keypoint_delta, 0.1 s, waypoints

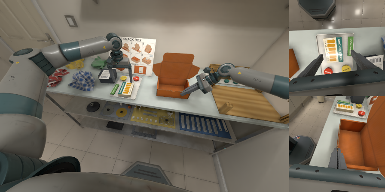R 265 486 459, -66 75 9, 14 1 99, 2. L -156 442 544, 0 100 2, -100 0 9, 114. Base. Head 10 48. Camera 1391, 0 75 67, 100 0 0

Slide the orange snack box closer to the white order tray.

R500504500501499505500499496 L515533499501499499501499502 B500500500 E501500
